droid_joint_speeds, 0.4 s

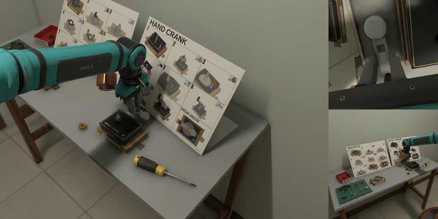R joints -23 4 108 0 68 -87, 624 243 843, 0 0 -100, -94 -34 0, 21. Base. Camera 346 -488 1602, 34 62 -71, 88 -48 0

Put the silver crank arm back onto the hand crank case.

[-0.01, -0.29, 0.02, 0.00, 0.27, 0.02, 1.00, 0.000, 0.000, 0.000]
